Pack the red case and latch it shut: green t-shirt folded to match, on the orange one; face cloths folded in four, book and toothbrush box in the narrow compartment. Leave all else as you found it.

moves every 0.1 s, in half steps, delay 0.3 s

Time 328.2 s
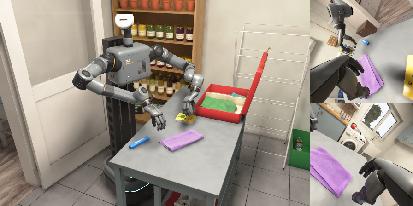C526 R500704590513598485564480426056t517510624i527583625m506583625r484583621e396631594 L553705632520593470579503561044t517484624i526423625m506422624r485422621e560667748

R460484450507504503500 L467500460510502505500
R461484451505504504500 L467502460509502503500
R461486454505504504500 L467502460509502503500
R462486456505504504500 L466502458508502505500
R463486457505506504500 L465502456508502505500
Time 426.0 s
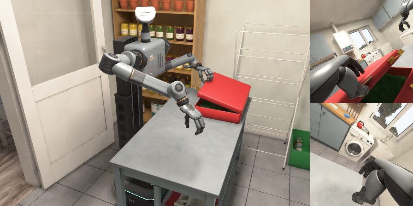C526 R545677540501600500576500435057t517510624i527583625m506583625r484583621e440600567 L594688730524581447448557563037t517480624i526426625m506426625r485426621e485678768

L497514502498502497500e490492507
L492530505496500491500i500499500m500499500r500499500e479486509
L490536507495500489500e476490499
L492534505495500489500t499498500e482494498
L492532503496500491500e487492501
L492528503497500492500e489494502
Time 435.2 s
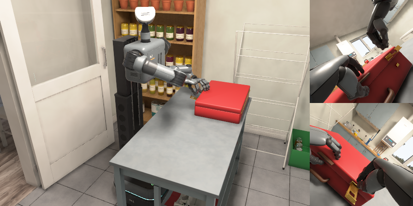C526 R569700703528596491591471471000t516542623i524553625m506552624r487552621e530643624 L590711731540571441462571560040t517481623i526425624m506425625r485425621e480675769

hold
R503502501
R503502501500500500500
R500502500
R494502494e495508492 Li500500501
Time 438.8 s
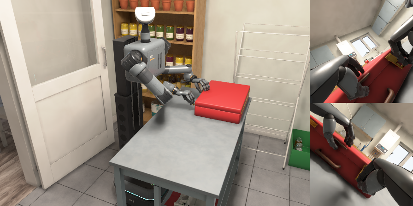C526 R564721704548586485582450474000t515542622i524553625m506557626r487548621e509673630 L590711731540571441462571560040t517481623i526425625m506425625r485425621e480675769

R495500503e484512501
R499502503t501502499e486510500
R503506501r500501500e486512500
R503510501e486512500
R502512499499498498500t501502500e484512501
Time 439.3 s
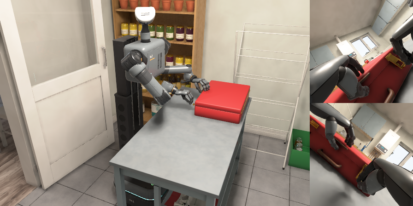C526 R562721705548587485583450474000t515542622i524552625m506553625r487551621e507676631 L590711731540571441462571560039t517481623i526425625m506425625r485425621e480675769

R502510499i500498499e484510501
R504508500t501503500e487510501
R507508500e488510503
R511508498e489508502
R509508496e488508500
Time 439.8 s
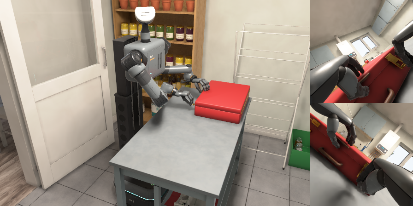C526 R562723705549586485582449475000t515542622i524552625m506553625r487551621e503679631 L590711731540571442462571560039t517481623i526425625m506425625r485425621e480675769

R509506496499500498500e488508500
R509508496e488508503
R509508496e487508501
R508506497e487508501
R506506498e488508503
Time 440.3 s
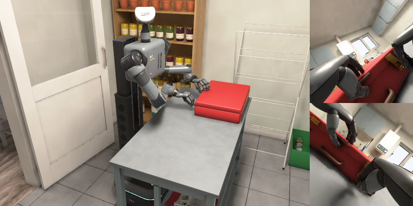C526 R564724704549586485582449475000t515542623i524552625m506553625r487551621e499681631 L590711731540571441462571560039t517481623i526425625m506425625r485425621e480675769

R506504498e488508503
R506502498e488508503
R506502498e488508503
R506502498e488506503
R506500498e488506503 Lm500521494
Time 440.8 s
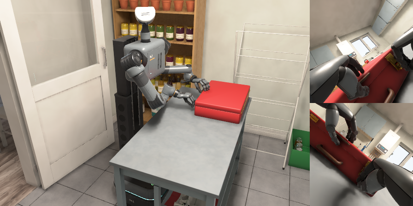C526 R566726703549586485582448475000t515542623i524552625m506553625r487551621e496683632 L590711731540571441462571560039t517481623i526425625m506425625r485425621e480675769

R506500498e488506503
R506502498e488508503 Li500501501
R508502497e488508503
R508502497e488506503
R508502497e489504505
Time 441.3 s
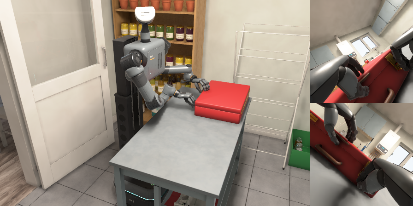C526 R567725702549586485582448475000t515542623i524552625m506552624r487551621e492685632 L590711731540571441462571560039t517481623i526425625m506425625r485425621e480675769

R509504496t501503499e494504502 Li500501499m500521493
R509504496
R509504496t501503499
R511504495
R511504495m500503502
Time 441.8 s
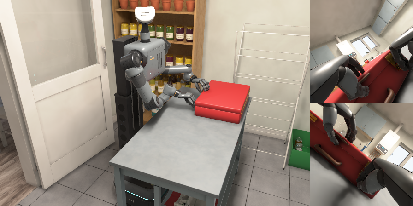C526 R567725702550585485582448475000t516541623i524552625m506549623r487551621e489686633 L590711731540571441462571559039t517481623i526425625m506425625r485425621e480675769

R511504495m500504502
R511504495i500498499
R513506494t501503498 Lm500521492
hold
R513506494m500506503
R513506494t501504499i500499500
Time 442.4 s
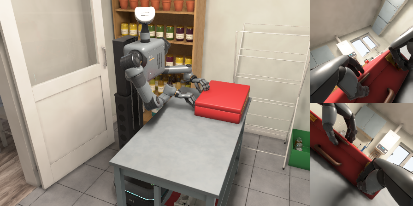C526 R568725702550585485582448475000t516540623i524551624m506548622r487551621e490686633 L590711731540571442462571559039t517481623i526426625m506425625r485425621e480675769

R513506494
R515506493 Lm500520493
hold
hold
Rt502504498 Li500499500
Li500499500m500519493
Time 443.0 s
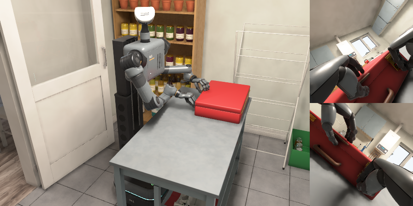C526 R569725702550585485582448475000t516539623i524550624m506546621r487551621e490686633 L590711731540571441462571560039t517481623i526426625m506426624r485425621e480675769

Rm500508503
Rt501504499
Rm500508504 Li500501500
Lm500519494
R513506494
R515506493
R516506492i500501500
Rt501503499
R515506493
Lm500518494
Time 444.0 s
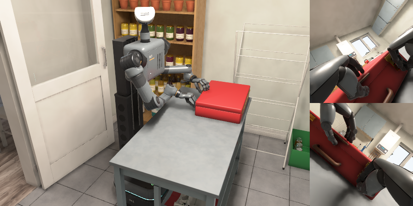C526 R569725701550585485582448475000t517539622i524549624m506546621r487551621e490686633 L590711731540571442462571560039t517481623i526425625m506426624r485425621e480675769

R515504493i500501501
R515504493
hold
R513504494 Lm500518495
R515504493
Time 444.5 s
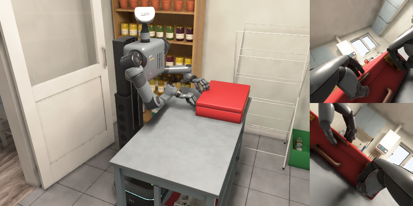C526 R570725701550586485582448475000t517538622i524549624m506546621r487551621e490686633 L590711731540571442462571560039t517481623i526425625m506426624r485425621e480675769

L499518503
R515504493
L499518503
Rm500507504
Ri500502501
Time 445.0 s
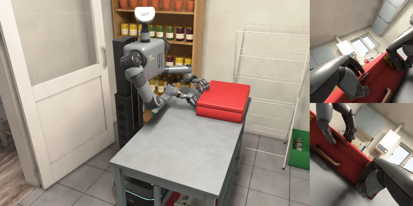C526 R571725701550586485582448475000t516538622i524549624m506546621r487551621e491686632 L590711731540571442462571560039t517481623i526425625m506425625r485425621e480675769

Lm500519494
hold
Rt501503498
R508506497
R504506500i500503500
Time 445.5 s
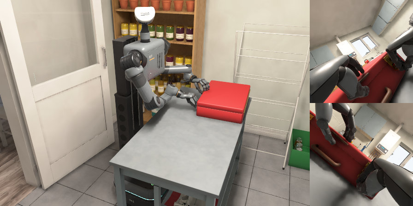C526 R571725700550586485582448475000t516538622i524549624m506546621r487551621e491686632 L590711731540571442462571559040t517481623i526425625m506425625r485425621e480675769

R498504501
R495504503i500502500
R495504503 Lm500519494
R494504506t500502500
R496504505t501510497i500494498m500499500
Rt503520492i499488495m500495498
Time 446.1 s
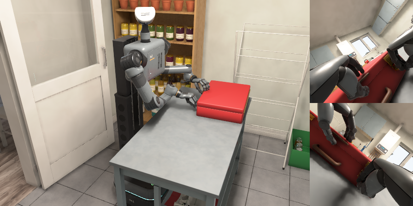C526 R570725701550585485582448475000t517539621i524552625m506550623r487551621e490686633 L590711731540571441462571560039t517481623i526425625m506425624r485425621e480675769

R501500502t504525488i499485493m500493496
Rt503516493i499489496m500496498
Rt502506497i500494498m500499499
Rt501498500i500499499m500501500
R503502501t501496501i500500499m500501501
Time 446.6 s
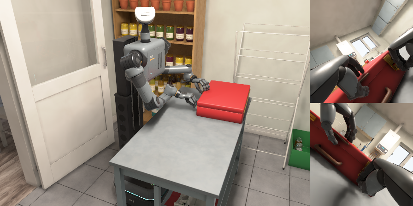C526 R569725701549586485582448475000t516545620i524551625m506551624r487551621e490686633 L590711731540571441462571560039t517481623i526425625m506425624r485425621e480675769

R504504502i500501500
R505502504t500498500i500499500
hold
Rt501508497i499494498m500498498
Rt503519492i499488495m500494497
Rt500491502i500502501m500499500 L496518505t500501500i500499500m500518494r500499500
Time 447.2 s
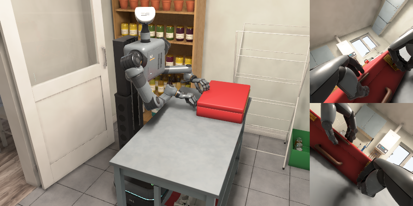C526 R569726702549586485582448475000t516541621i524553625m506552625r487551621e490686633 L590711731540571441462571560039t517481623i526425625m506425624r485425621e480675769

Rt500490502m500500501 L491514508m500518494
L487508509m500517495
Rt500496501 L485502510r500499500
Rt500498501i500499500 L487498509t500501500i500499500r500499500
L490494507m500512496
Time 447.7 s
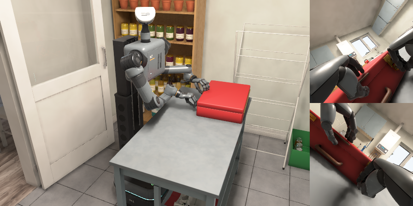C526 R569726702549586485582448475000t516537621i524553625m506551624r487551621e490686633 L590711732540571442462571560040t517482623i526424625m506425624r485425621e479675769

Rt501500501 L494490506t500503500i500497500m500506498r500497500
Rt501499501 L499482503503500505500i500498500m500502499
Rt501509497i499492497m500497498 L501470497506500506500t500503500i500498500m500491502
Rt502521492i499486493m500493496 L500464496510500508500t500503500i500498500m500485503r500497500
Rt503528487i499483491m500492495 L500466496513502508500t500502500m500485503r500499500
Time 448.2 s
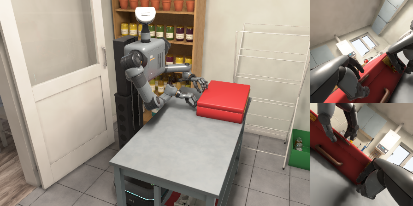C526 R569726702549586485582448475003t516533623i524553626m506551625r487551621e490686633 L587709733539572442461569560036t517483623i526423625m506438621r485423621e476673770

Rt503518493i499490495m500495498 L503470493514502510500t500503500i500496500m500488502r500497500
Rt502508497i500494497m500498500 L505478490515502512500i500498500
Rt501499500i500499499m500501501 L510484482518502512500t500506500i501494500m500493500r499494500
Rt500494502i500502501m500502501 L515488471520502513500t500503500i500497500m500497500r500497500
Rt500494501m500502501 L521492458523502514500t500507500i501493500m500493500r499493500
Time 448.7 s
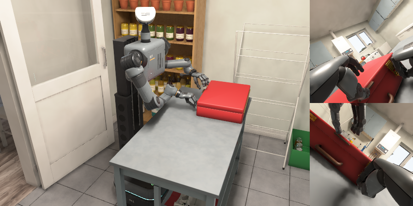C526 R569726702549586485582448475000t516541620i524548624m506548623r487551621e490686633 L587700733532580449456560567050t517487623i527420625m506421624r484420621e476667777

Rt500496501 L527494447523502514500t500503500i500498500m500498500r500498500
Rt501507498i500495498m500498499 L532494439523504514500t500507500i501493500m500493500r499493500
Rt503519493i499488494m500495497 L532496439523504514500t500503500i500498500m500498500r500498500
Rt504525489i499485492m500493496 L531496444522502512500t500507500i501493500m500493500r499493500
Rt503517493i499489495m500496498 L525498450518502510500t500503500i500498500m500497500r500498500
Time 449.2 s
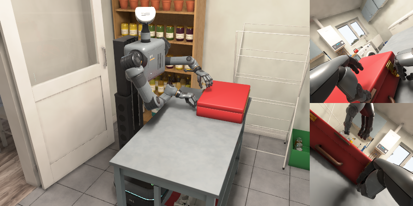C526 R569726702549586485582448475000t516535622i524551625m506550624r487551621e490686633 L592698724520592465451540578064t517494623i527413625m506413625r484412621e488662788

Rt502508497i500494497m500498499 L519502456515502509500t500507500i501493500m500492500r499493500
Rt501499500i500499499m500501500 L517504460515500509500t500503500i500497500m500497500r500497500
Rt500493502i500502501m500502501 L517506463514500507500t500506500i501494500m500494500r499494500
Ri500502501 L517510463513502506500t500503500i500497500m500497500
L515514464512502507500t500504500i500496500m500495500r500495500
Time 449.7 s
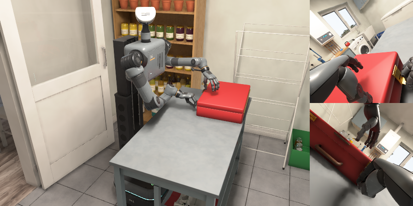C526 R570726702549586485582448475000t516541620i524549624m506548623r487551621e490686633 L599698710508598483450519584079t517501623i528406625m506406625r483406621e512665791

Rt501507498i500495498m500498499 L512518466512502507500t500503500i500497500
Rt502519493i499488495m500495497 L510520467510500505500t501503500i500497500m500496500r500497500
Rt504526489i499485493m500493496 L511520469509500503500t501503499i500498499m500497500r500497500
Rt503517493i499489495m500495498 L509522470508502505500i500498499m500497500r500497500
Rt502507497i500494497m500498499 L506520477505502504500i500497499
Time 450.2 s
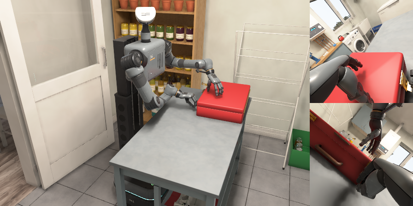C526 R570726702549586485582448475000t516536622i524550624m506549624r487551621e490686633 L603701701501600495450505586093t516508623i529398625m506399625r483399621e529666787

Rt501499499i500499499m500501500 L502512489
Rt500493501i500502501m500502501
Ri500502501 Lm500497500
hold
Rt501508498i500495498m500498499
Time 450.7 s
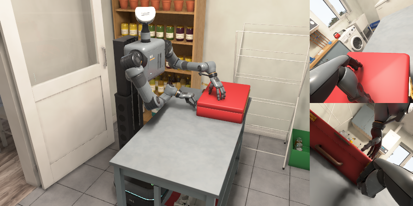C526 R569726702549586485582448475000t516540621i524549624m506548623r487551621e490686633 L606705695499600501450499587096t517511622i529397625m506397624r482395621e537668782

Rt503520493i499488495m500494497 Lm500497501
Rt504525489i499485492m500493495 L500516500
Rt503516493i499490495m500496497 L500524500
Rt502507497i500495497m500498499 L498530501m500496500
R503502498t501498501i500499500m500501501 L498534501m500495500
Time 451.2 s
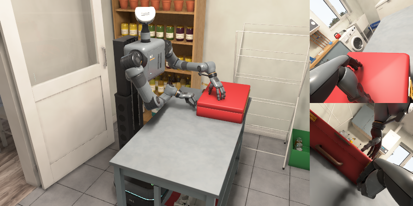C526 R569726702549586485582448475000t516539620i524549624m506548623r487551621e490686633 L606705695500600500450500587096t517511622i529397624m506396624r482395621e536668782

Rt500492502i500502501m500502501 L498534501m500495501
L498534501m500494501
hold
Rt501508498i500495498m500498499 L498536501
Rt503520492i499488494m500494497 Lt500499500m500493501
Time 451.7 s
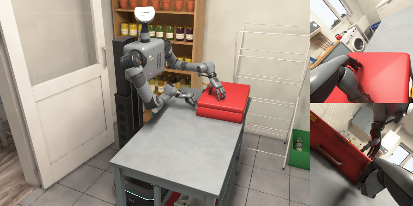C526 R569725702550585485582448475000t516539621i524550624m506549624r487551621e490686633 L606705695502600499450502587096t517512622i529397624m506397624r482395621e535669782

Rt504526489i499485492m500492496 Lm500492502
Rt503519491i499488494m500494497
Rt502510496i499493497m500497499 Lm500491502
Rt501502499i500497499m500499500 Lm500491501
Rt500494502i500502501m500502501 Lt500498500
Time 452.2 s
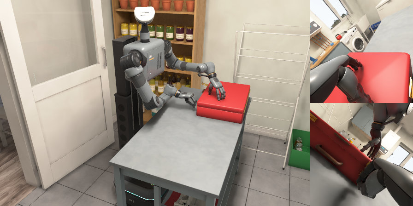C526 R569725702550585485582448475000t516541620i524548623m506548623r487551621e490686633 L606705695502600499450502587096t517512622i529397624m506397624r482395621e535669782

Rt500493502i500502501 Lt501498500
Lt501496501m500498501
Rt501502499i500498499m500499499 Lt501498501i500501500m500500501
R509502496t502515495i499490496m500496498 Lt501490503i500506502m500505501
R515502493t504525489i499485492m500493496 Lt501480504i499511503m500509501
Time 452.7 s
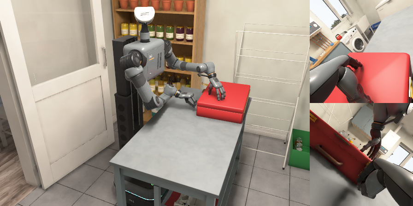C526 R569725702550585485582448475000t516537621i524551624m506550624r487551621e490686633 L606705695502600498450502587096t516512621i529397624m506391625r482395621e535669782

R516502492t503520491i499488494 Lt501475504i499511502m500511501
R513502494t502511496i499493497m500497499 Lt501475505i500507502
R512502497t501502499i500497499m500499500 Lt501484504i500502501m500508502
R514504496t500494502i500502501m500503502 Lt501492502i500499499m500506501
R516504495t500493502i500502501 Lt501496501i500497499m500505501
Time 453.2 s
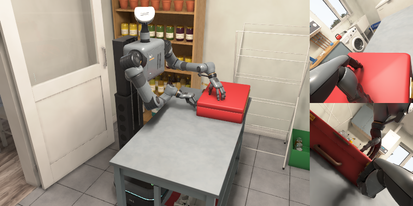C526 R570725701550585485582448475000t516542620i524549623m506548623r487551621e490686633 L606705694501600499450502587096t516510622i528403626m506392624r482395621e536669782

R516504495t500495501m500505502 Lt501499500i501496499m500504501
R516504495 Lt501500500i501495498
R516504495i500502501m500506503 Lt501501500
R516504492t500509497i500497499m500503502 Li501495499m500503502
R516504492t502520492i499491495m500501500 Lt501502500
